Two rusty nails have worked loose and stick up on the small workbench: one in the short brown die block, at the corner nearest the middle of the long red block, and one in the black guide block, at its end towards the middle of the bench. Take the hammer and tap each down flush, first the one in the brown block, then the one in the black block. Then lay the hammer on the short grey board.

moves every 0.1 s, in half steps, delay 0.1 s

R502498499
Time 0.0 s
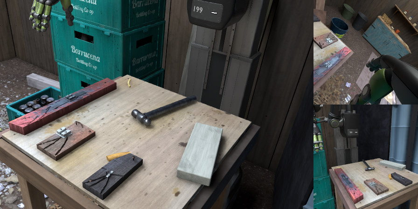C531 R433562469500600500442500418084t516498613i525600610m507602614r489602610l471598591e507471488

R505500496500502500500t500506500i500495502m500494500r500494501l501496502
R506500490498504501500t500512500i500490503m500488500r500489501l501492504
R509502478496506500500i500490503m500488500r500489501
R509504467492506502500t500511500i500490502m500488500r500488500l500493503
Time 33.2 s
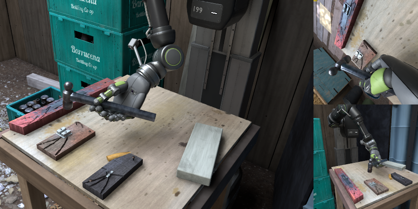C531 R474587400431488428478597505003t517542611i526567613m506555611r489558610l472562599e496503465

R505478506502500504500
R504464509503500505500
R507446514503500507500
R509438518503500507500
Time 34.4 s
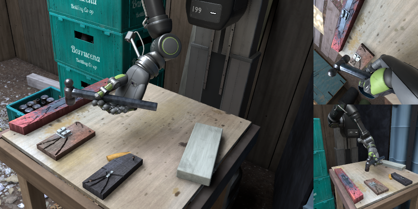C531 R475578404432490428480598506002t519542611i526565613m506555611r489557610l473562599e493497469

R496580502499500474500
R483716497493500424500t504521490r500499500
R488644503497500451500
R504420503503500530500e535456503
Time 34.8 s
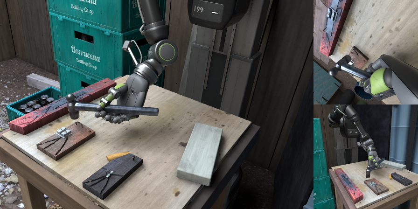C531 R475599404431505428503600505003t517540612i523564613m506555611r489557610l472561599e490502468

R520302504507500567500t506525488i500487496r500501500l500501500e579390513
R517352503503500549500t501520490i500482494
R504508503501502497500i500481494
R486668498494500441500r500499500
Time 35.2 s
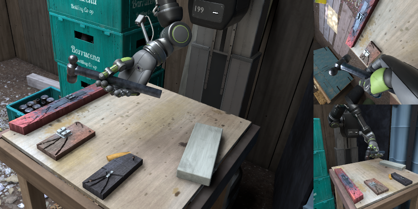C531 R477573405433486427473596507001t519543611i523565613m506555611r489558610l473561599e498491470

R483698501493500430500e426606489
R498514505500500496500e501504497
R514322502507500561500i500485496r500501500l500499500e571402510
R518316500506500564500l500499500
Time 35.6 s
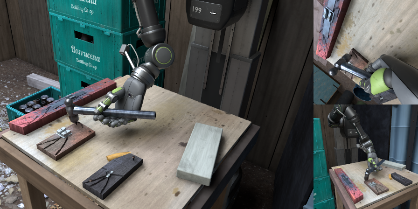C531 R475590404431498428492600505001t518543611i524565613m506555611r489557610l473562599e490503468

R510438502504502522500t502518491i499482494
R491610500497500461500r500499500
R483722501492500422500t502519491
R494602505496500464500e466552494
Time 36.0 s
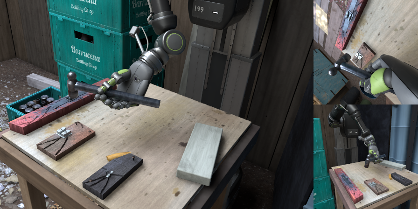C531 R475589404431498428491599506000t518543610i524565613m506555611r489557610l473561599e495496469

R508376503504500542500t502517492m500501500r500501500e553430508
R519298502507500567500t505525488i499487496m500499500r500499500e578392516
R514378502504500542500t502519491i499482495l500498500
R499546503498500486500
